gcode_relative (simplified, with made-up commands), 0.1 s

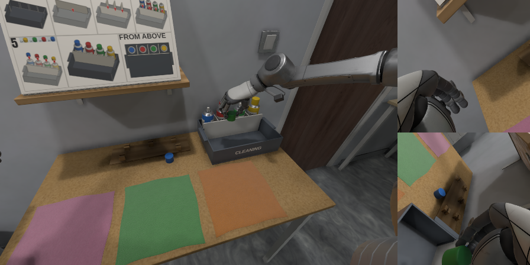R 655 -305 194, 34 -6 -94, 19 98 1, 29, tips 15 29 134, 25 74 135, 6 74 136, -11 68 131. L 488 397 249, -3 14 -99, -99 -15 1, 69, tips 12 -8 134, 25 -93 135, 6 -93 135, -11 -94 131. Base. Head -15 38. Camera 138 -22 546, 76 -20 -62, -26 -97 0

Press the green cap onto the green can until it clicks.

T1 G91 G1 X6.0 Y-16.3 Z3.9 A0.0 B0.0 C0.0 S14.0
T2 G91 G1 X0.0 Y0.0 Z0.0 A0.0 B0.0 C0.0 S69.2
